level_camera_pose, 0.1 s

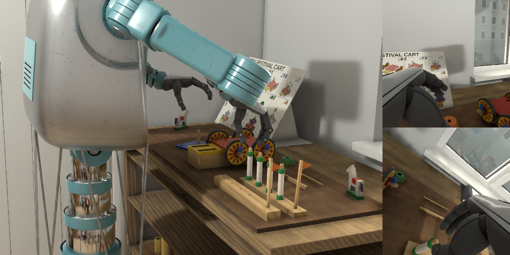R 169 408 1598, 0 100 0, 100 0 5, 27, tips 15 26 124, 21 66 125, 4 69 125. L 23 384 2020, 52 65 -56, -85 34 -40, 89, tips 15 5 124, 21 -98 125, 4 -99 125. Base. Camera 1307, 0 23 97, 100 -2 0
R542602649500600500600500505027t500500500i500500500m500500500 L506596755552565444415534460089t500500500i500500500m500500500 B500500500

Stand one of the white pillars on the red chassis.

R542607649500600500600500505021t501505500i500497500m500497499 Li500499500m500499500
